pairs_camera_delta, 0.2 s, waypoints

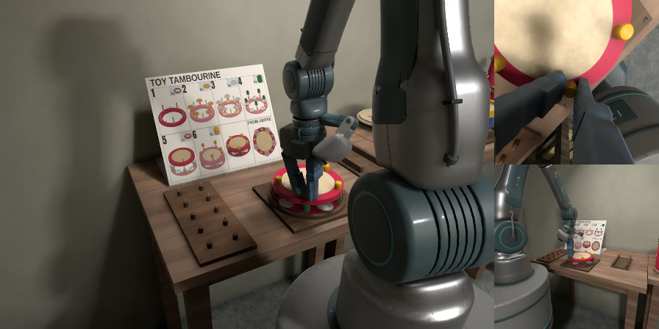R 137 63 771, 9 91 41, 76 21 -62, 15. Camera 491, -1 -88 -48

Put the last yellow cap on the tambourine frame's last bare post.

position x=-1 y=+0 z=+0 grip=+4
